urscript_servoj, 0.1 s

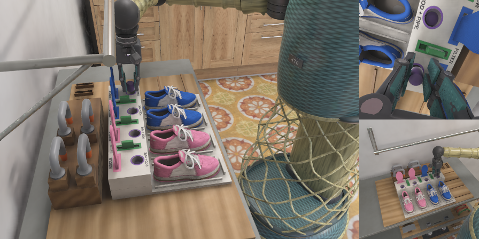R joints 83 54 105 114 -92 -99 -13, 685 -236 144, 4 -1 -100, 95 -32 4, 26. Torso joints 559. Base. Camera 971 645 721, -37 -69 -63, -88 47 0
servoj([1.4433, 0.9427, 1.8290, 1.9858, -1.6114, -1.7289, -0.2215])
rq_move(197)
set_torso([0.559])
set_base([0.000, 0.000, 0.0000])

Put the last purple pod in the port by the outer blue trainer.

servoj([1.4380, 0.9499, 1.8248, 1.9889, -1.6158, -1.7176, -0.2213])
rq_move(214)
